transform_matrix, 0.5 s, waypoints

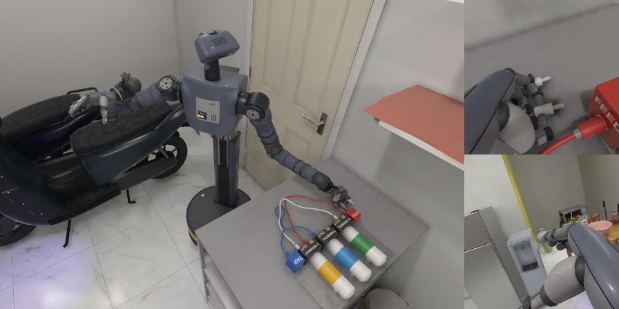R 495 -315 499, 88 17 -44, 34 -87 35, 96, tips 15 -12 123, 21 106 124, 4 106 125, -13 107 122, -28 104 102. L 137 724 -5, 25 36 -90, 82 -58 0, 2, tips 18 -34 105, 22 -58 107, 7 -44 71, -10 -40 64, -21 -39 57. Camera 1071 480 1058, -69 -26 -67, -36 93 1
right matrix: 0.319 0.341 0.884 0.495 0.461 -0.871 0.169 -0.315 0.828 0.354 -0.435 0.499; gripper: 0.096; thumb: 0.015 -0.012 0.123; index: 0.021 0.106 0.124; middle: 0.004 0.106 0.125; ring: -0.013 0.107 0.122; little: -0.028 0.104 0.102
left matrix: 0.519 0.816 0.254 0.137 0.732 -0.578 0.361 0.724 0.442 -0.002 -0.897 -0.005; gripper: 0.002; thumb: 0.018 -0.034 0.105; index: 0.022 -0.058 0.107; middle: 0.007 -0.044 0.071; ring: -0.010 -0.040 0.064; little: -0.021 -0.039 0.057

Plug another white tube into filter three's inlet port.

right matrix: 0.319 0.340 0.884 0.495 0.461 -0.871 0.169 -0.315 0.828 0.354 -0.435 0.499
left matrix: 0.519 0.816 0.254 0.135 0.733 -0.577 0.360 0.723 0.441 -0.001 -0.898 0.014; gripper: 0.000; thumb: 0.019 -0.039 0.104; index: 0.020 -0.052 0.105; middle: 0.007 -0.044 0.066; ring: -0.010 -0.040 0.060; little: -0.021 -0.039 0.053
